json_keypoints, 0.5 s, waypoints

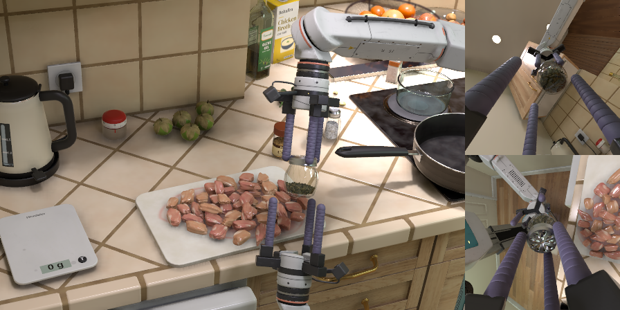R 491 -254 249, -16 49 -86, 99 12 -12, 54. L 465 -192 181, 17 -50 85, -10 -86 -49, 96. Camera 137 965 1102, 32 -76 -56, -91 -41 5
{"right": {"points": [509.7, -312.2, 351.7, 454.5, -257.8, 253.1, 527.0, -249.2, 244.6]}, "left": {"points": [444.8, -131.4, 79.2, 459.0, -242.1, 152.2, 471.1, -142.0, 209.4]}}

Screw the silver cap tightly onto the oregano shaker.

{"right": {"points": [572.2, -384.7, 303.2, 525.3, -343.9, 195.7, 588.6, -337.3, 189.6]}, "left": {"points": [445.5, -131.7, 78.7, 459.7, -242.3, 151.6, 472.0, -142.2, 208.9]}}
